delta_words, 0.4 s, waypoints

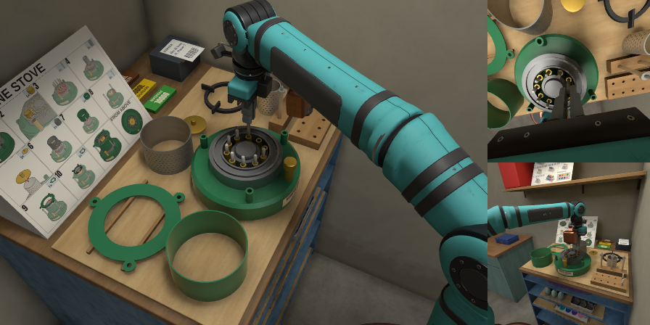R 13 649 702, 0 100 0, 44 0 90, 6. Camera 827, 0 75 66, 100 0 0

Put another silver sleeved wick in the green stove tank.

R down 9 tipaway 0 close 6
